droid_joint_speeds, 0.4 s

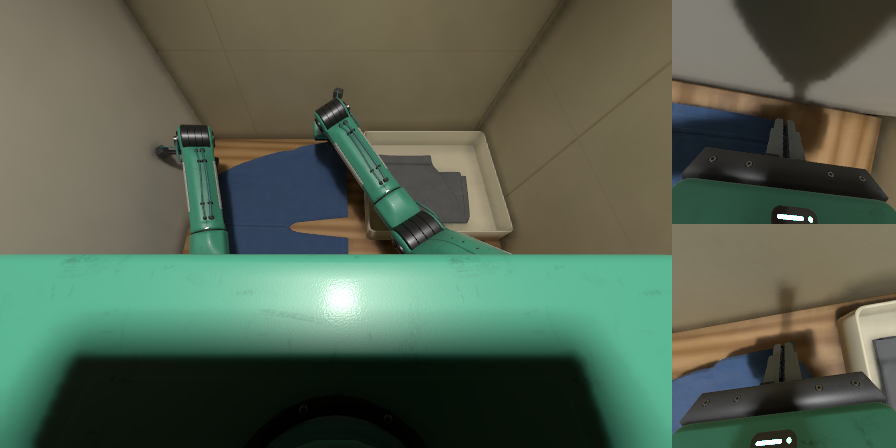R joints 35 -8 -31 66 -3 -77 32, 720 11 83, 45 0 -89, 0 -100 0, 4. L joints 19 4 12 84 -19 -94 75, 596 433 44, 8 34 -94, 100 0 9, 4. Torso joints 781. Base. Head 0 66. Camera 115 1 748, 40 0 -91, 0 -100 0

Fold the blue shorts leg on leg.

[-0.16, 0.07, -0.07, 0.62, -0.15, -0.23, 0.04, 1.00, -0.11, -0.03, 0.04, 0.32, 0.04, 0.00, -0.03, 0.95, 0.000, 0.000, 0.000, 0.000, 0.00, 0.00]
